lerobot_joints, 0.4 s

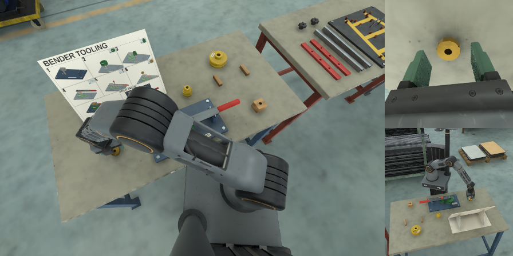R joints -75 52 86 0 36 -131, 200 518 901, 2 9 -100, 44 -90 -7, 64. Torso joints 587. Base. Head 3 66. Camera -1 170 1591, 41 2 -91, 5 -100 0
{"j1.pos": -74.8, "j2.pos": 52.0, "j3.pos": 86.4, "j4.pos": 0.4, "j5.pos": 36.2, "j6.pos": -131.4, "grip.pos": 68, "t1.pos": 586.9, "forward.pos": 0.0, "left.pos": 0.0, "turn_left.pos": 0.0, "pan.pos": 2.8, "tilt.pos": 66.0}

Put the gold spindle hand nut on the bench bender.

{"j1.pos": -75.5, "j2.pos": 57.1, "j3.pos": 79.9, "j4.pos": -0.1, "j5.pos": 42.9, "j6.pos": -130.3, "grip.pos": 68, "t1.pos": 586.9, "forward.pos": -0.1, "left.pos": 0.0, "turn_left.pos": 0.0, "pan.pos": 2.8, "tilt.pos": 65.9}
